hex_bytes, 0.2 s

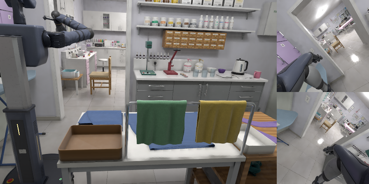R -731 58 1713, 0 100 0, -8 0 100, 96, tips 15 -12 123, 21 106 124, 4 106 125, -13 107 122, -28 104 102. L -1005 182 1700, -4 88 47, 7 47 -88, 96, tips 15 12 123, 21 -106 124, 4 -106 125, -13 -107 122, -28 -104 102. Base. Camera 614, 1 31 95, 100 -4 0

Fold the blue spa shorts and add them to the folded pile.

8008008008008008000008008008008008008008008008008008008008008008008008008008008008000008008008008008008008008008008008008008008008008688007EB
